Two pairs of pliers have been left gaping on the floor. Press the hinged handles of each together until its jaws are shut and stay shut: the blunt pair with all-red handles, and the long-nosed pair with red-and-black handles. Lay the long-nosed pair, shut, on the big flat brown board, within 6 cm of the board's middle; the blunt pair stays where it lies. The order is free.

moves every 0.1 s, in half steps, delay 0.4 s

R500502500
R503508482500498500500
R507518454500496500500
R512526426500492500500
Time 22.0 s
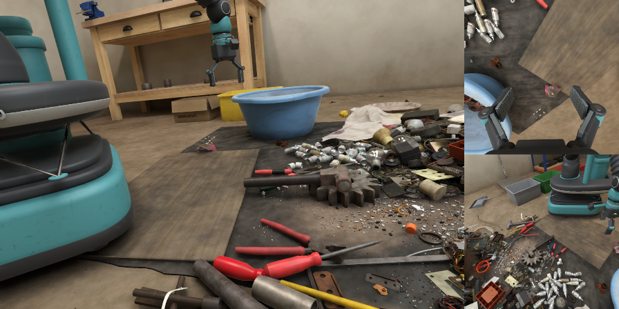C517 R493509487500600500410500457096e440387436

R514532409500488500500
R515536401500486500500
R516536398500484500500
R516536398500484500500
R516536398500482500500
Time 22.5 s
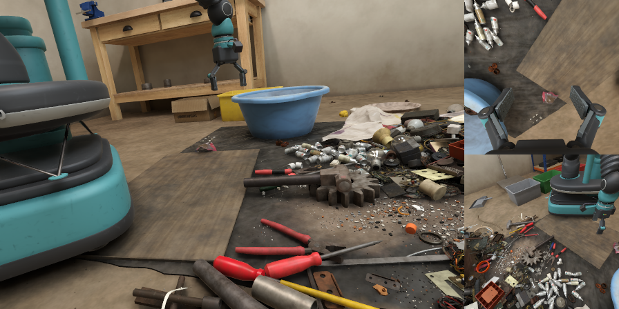C517 R495512476501600500412500453096e442386433

R517538399500480500500
R517536399498480501500
R516536398498480501500
R516538398500480500500
R517538399500480500500
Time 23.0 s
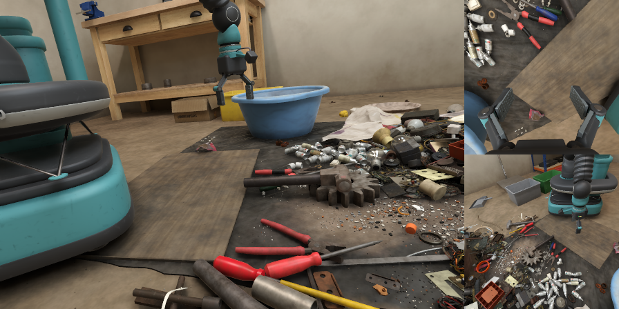C517 R500522448501600501420501439096e450386421

R515536401500478500500
R514536399500478500500
R516536398497480500500
R517538399497480500500
R517538399500480500500
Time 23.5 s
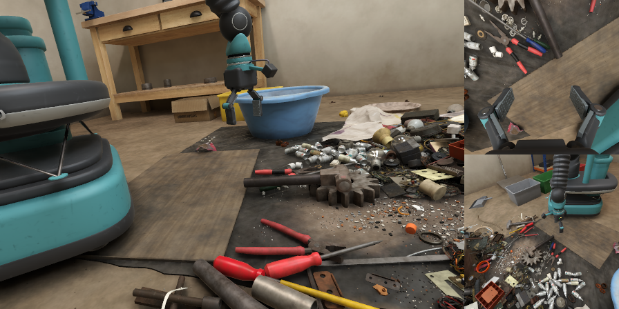C517 R504531421500600501433501426096e459390407

R517538399500482500500
R517536399499484498500
R517536399497484500500
R516536398498486501500
R517540399500490500500
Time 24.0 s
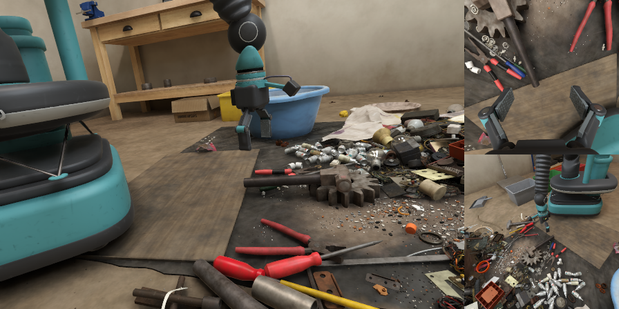C517 R508540394500600501449501414096e467397390

R515542401500492500500
R514552409
R513566420
R510572446
R504568473
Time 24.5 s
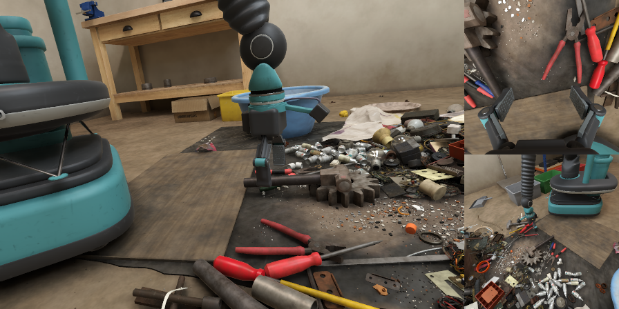C517 R513550367500600501460501409096e472406372

R502548493
R502524499
hold
hold
hold
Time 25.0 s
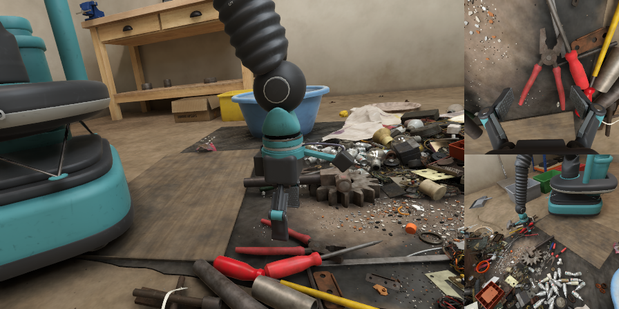C517 R515566352500600501461501408096e476422359

hold
hold
R500506500
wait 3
R497512500
R494520499
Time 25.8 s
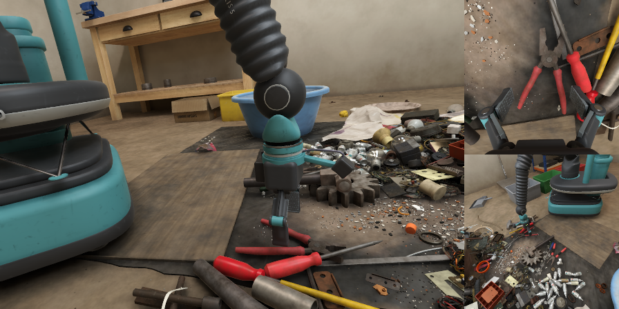C517 R515567352500600500461500408096e477425359

R494530499
R500534500
R500532500
R500524500500500500487
R500510500
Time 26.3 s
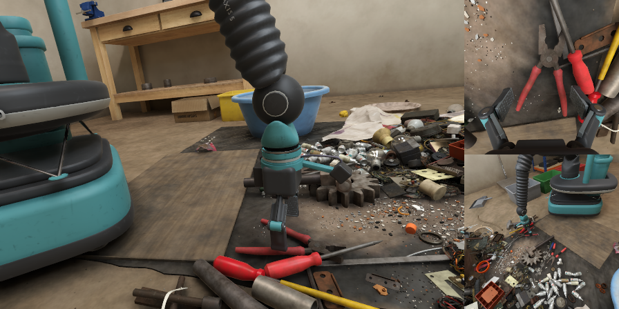C517 R514570352500600500461500408096e477426359

R499498498500500500474
R499492496
R498494491500500500475
R497496490
R496496488500500500481
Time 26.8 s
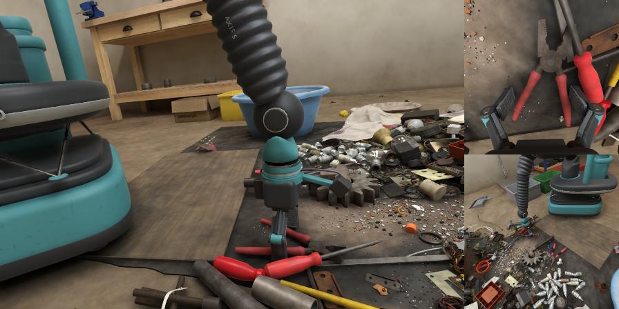C517 R514575352500600500461500408089e478432359

R496498488
R497498490
R499500493
hold
hold
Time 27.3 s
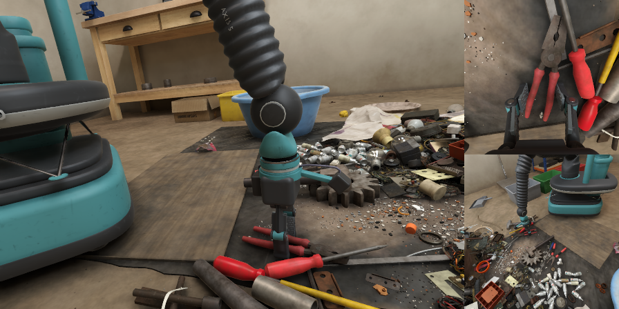C517 R513573350500600500461500408046e477429358

R500504500500500500484
hold
hold
hold
hold
hold
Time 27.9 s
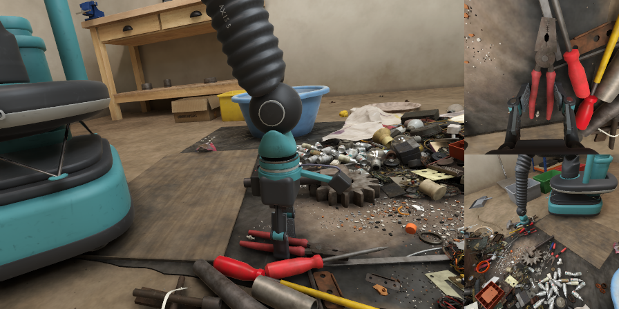C517 R513572349501600500461500408044e477428357

hold
hold
R500504500501498502513
hold
R500504500500500500500
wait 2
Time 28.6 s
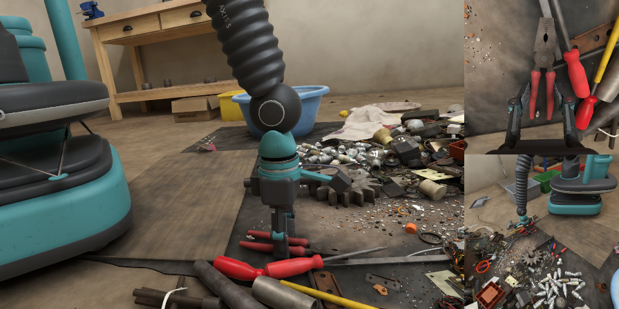C517 R513572349501600500461500408043e477428357

hold
R502486499
R500456500
R503430513
R507420538501498502500
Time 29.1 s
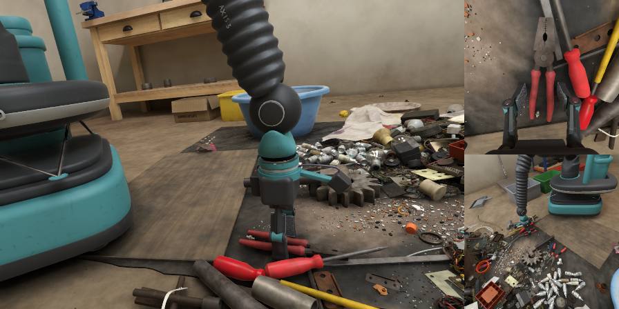C517 R513572349500600500461500408056e477429357

R511432565501496504489
R514458588502494506500
R517482601503494507480
R517496607505492509500
R517502607505492509489
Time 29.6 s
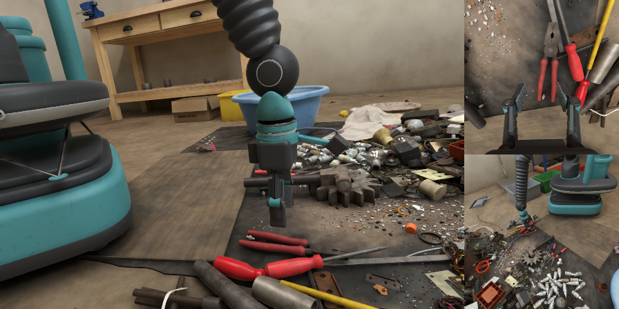C517 R514557355500600500462500408056e474416360

R517504607505492509500
R518504609505490509500
R518502609505490509500
R518502609502492509500
R515504608502492509500
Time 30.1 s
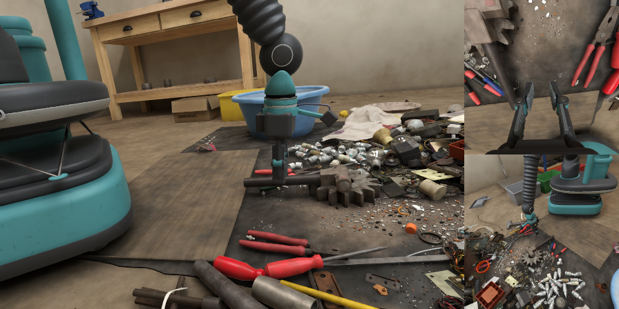C517 R518552383493600502468500405028e475413378

R515504608503492507500
R518504609505494506500
R518514606504496505500
R516532597
R512548575
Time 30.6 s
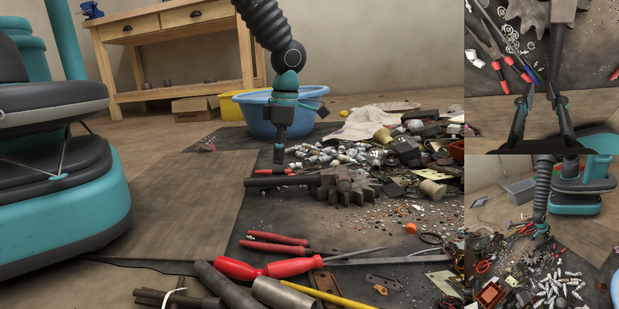C517 R522552412484599503476499403028e476419397

R507556541
R504548515
hold
R500506500
hold
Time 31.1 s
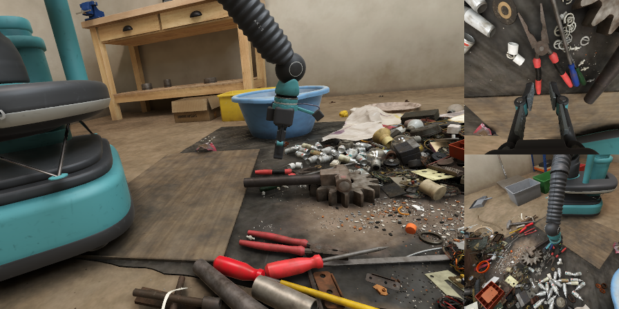C517 R526559436481598504479500402028e476432412

hold
R501512502
R501522502
R500532500
R500534500
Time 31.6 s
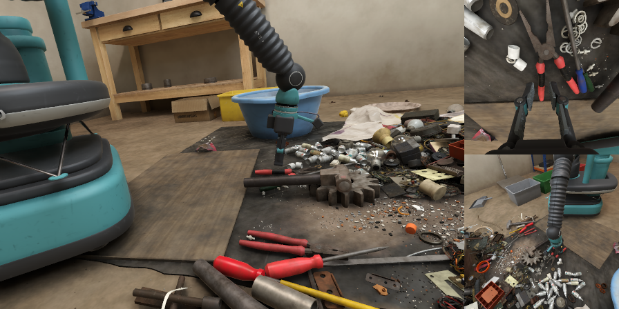C517 R526564437482598504479500402028e476437413

R500530500
R500524500
R500514500
hold
hold
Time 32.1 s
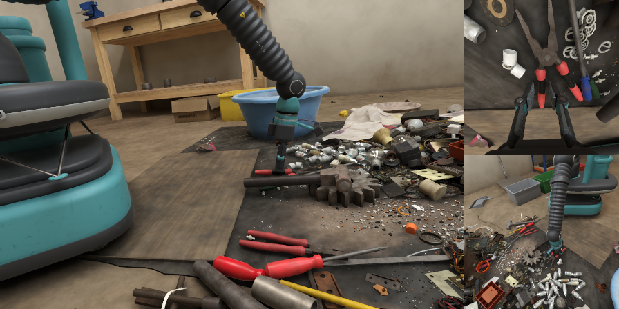C517 R526570437482598504479500402028e476442413

R501504502500500500472
hold
hold
hold
hold
R500502500
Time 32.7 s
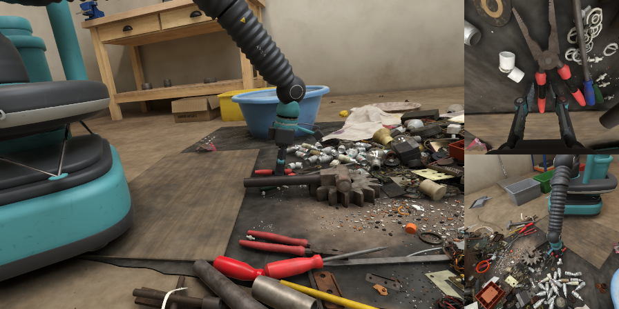C517 R526572437482598504478500402028e477445414

hold
hold
hold
hold
R501502504
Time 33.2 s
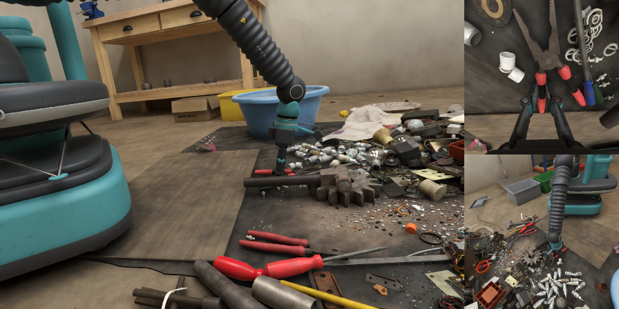C517 R526572438482598504479500402014e477445414

R502502512
R503500516
R503496516
R503488516
R501476514
R489456506
R472444500
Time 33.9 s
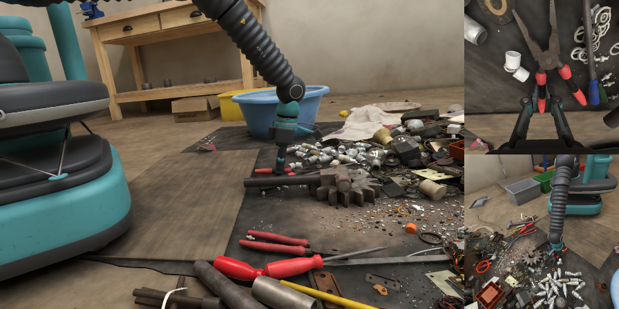C517 R526572440482598504478500402014e476446415

R440448499
R409466499
R394482495
R391494495
R389500496
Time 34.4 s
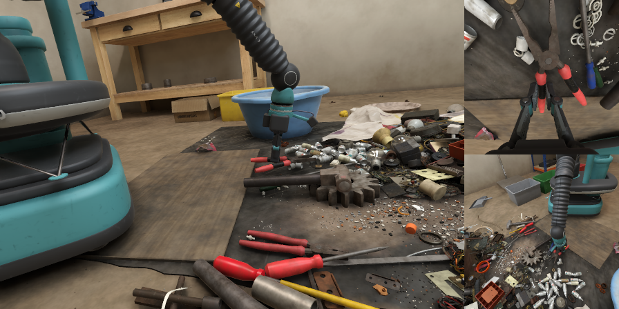C517 R522562442482598505478501402014e475436416

R389500496
R391500495
R391500495
R391504495
R392508497
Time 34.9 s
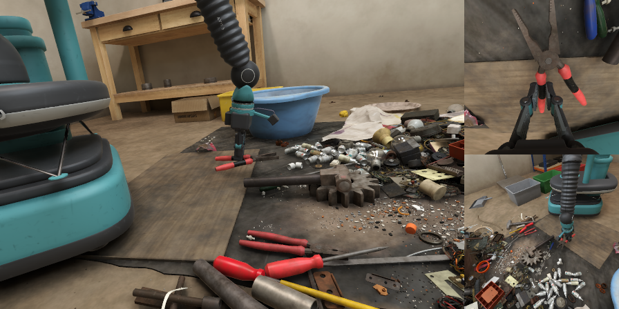C517 R494559441482598505479501402014e468417420

R402518496
R412528496500500503500
R432538495
R459546494
R481540495
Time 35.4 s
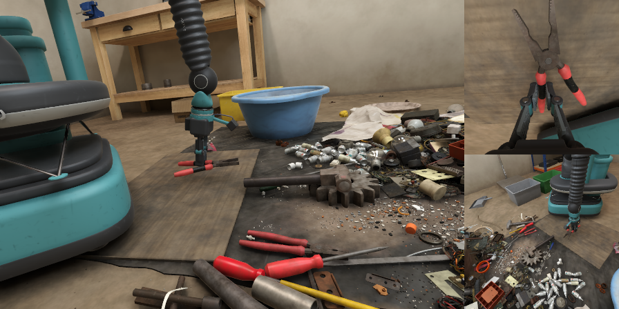C517 R465560440482598504479500402014e462409427

R490522498
hold
hold
hold
hold
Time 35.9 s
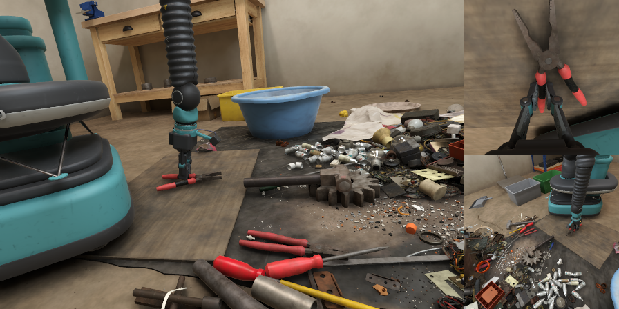C517 R454569440481598504479500402014e461416433

hold
hold
R493502498
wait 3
R495504497
R495508497
R495510497
R495510497
R496510498
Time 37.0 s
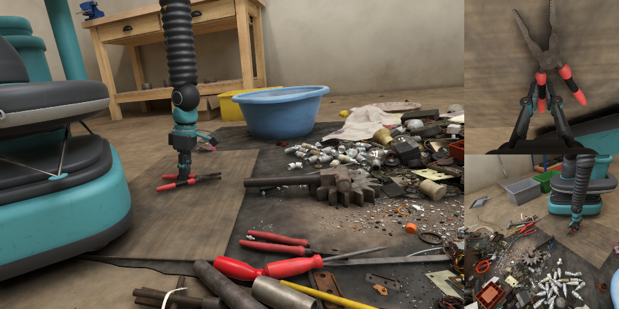C517 R454569440481598504478500402014e461417434

R496510498
R496502498
hold
hold
hold
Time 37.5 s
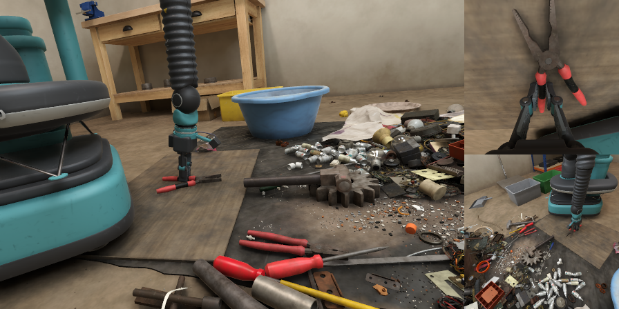C517 R454570440481598504478500402014e462418434

R495502497
hold
R495504497500500500513
hold
hold
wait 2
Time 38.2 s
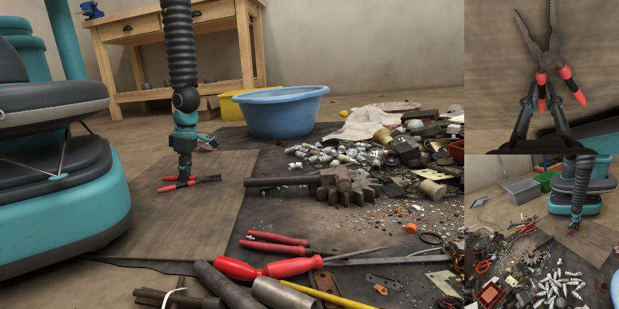C517 R454570440481598504478500402014e462418434

hold
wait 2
R497484490500492500530
R499470480500484500540
R504484466500480500540
R504508461500480500540
